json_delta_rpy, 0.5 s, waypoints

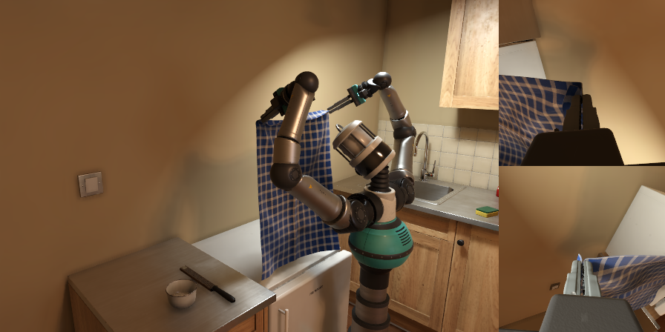R 326 -150 644, 78 34 -52, -48 -21 -85, 2. L 307 268 644, 85 -12 -51, 51 -5 86, 2. Camera -546 1141 779, 71 -66 -24, -68 -73 0

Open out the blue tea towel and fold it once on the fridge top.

{"right": {"position": {"x": -0.1, "y": 0.0, "z": 3.8}, "rotation": {"roll": 0.2, "pitch": -1.1, "yaw": 0.0}, "grip": 0.00}, "left": {"position": {"x": 0.7, "y": 0.6, "z": 3.6}, "rotation": {"roll": -0.1, "pitch": -1.1, "yaw": 0.0}, "grip": 0.00}}
